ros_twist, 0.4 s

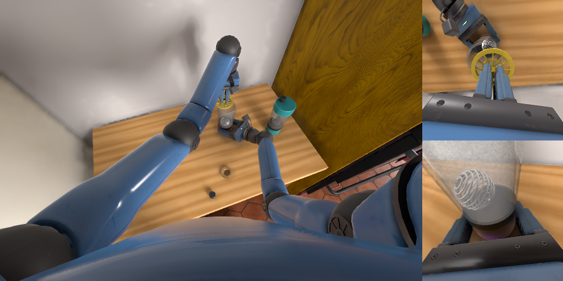R 615 -129 20, 63 68 -36, 73 -68 0, 74. L 617 -111 223, -1 0 -100, 3 100 0, 10. Base. Camera 96 -7 795, 49 -5 -87, -9 -100 0

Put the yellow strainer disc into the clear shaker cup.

right_twist: {linear: {x: 0.000, y: 0.000, z: 0.000}, angular: {x: 0.00, y: 0.00, z: 0.00}}
right_gripper: {position: 0.065}
left_twist: {linear: {x: -0.001, y: -0.040, z: -0.019}, angular: {x: 0.00, y: 0.00, z: 0.00}}
left_gripper: {position: 0.007}
cmd_vel: {linear: {x: 0.000, y: 0.000}, angular: {z: 0.000}}
